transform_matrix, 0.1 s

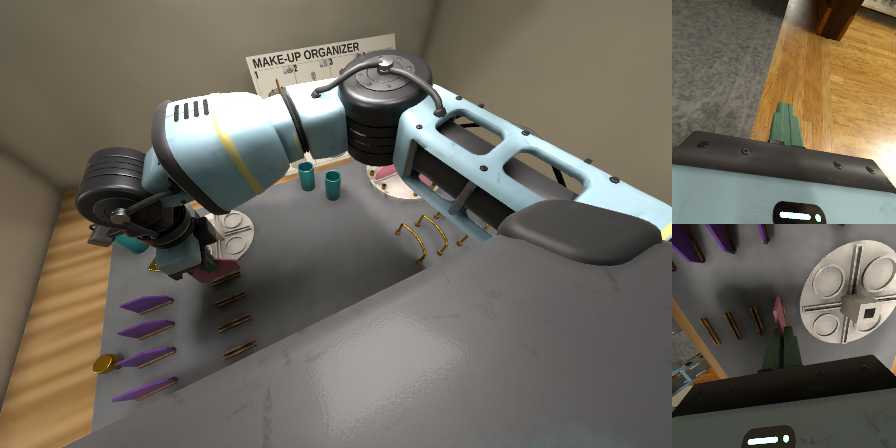R 444 114 891, 0 1 -100, 100 0 0, 3. L -161 267 388, -82 0 -57, 0 100 0, 0. Base. Head -25 56. Camera 182 -30 1289, 51 -24 -83, -42 -91 0
right matrix: 0.003 1.000 0.000 0.444 1.000 -0.003 0.006 0.114 0.006 0.000 -1.000 0.891; gripper: 0.003
left matrix: -0.571 0.005 -0.821 -0.161 0.005 1.000 0.003 0.267 0.821 -0.002 -0.571 0.388; gripper: 0.000
base: 0.000 0.000 0.000
head: -0.437 0.977

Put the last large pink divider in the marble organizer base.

right matrix: 0.002 1.000 0.000 0.446 1.000 -0.002 0.004 0.101 0.004 0.000 -1.000 0.946; gripper: 0.000
